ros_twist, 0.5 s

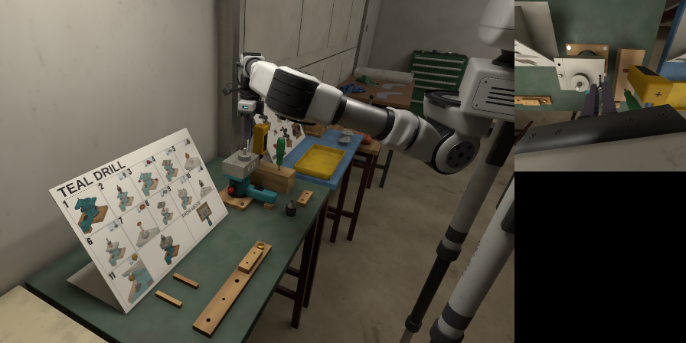R 782 -78 221, 0 0 -100, 29 -96 -1, 8. Base. Camera 302 756 593, 41 -78 -47, -87 -49 5

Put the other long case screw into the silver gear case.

twist: {linear: {x: -0.003, y: 0.001, z: -0.023}, angular: {x: -0.02, y: -0.02, z: 0.00}}
gripper: {position: 0.000}
cmd_vel: {linear: {x: 0.000, y: 0.000}, angular: {z: 0.000}}
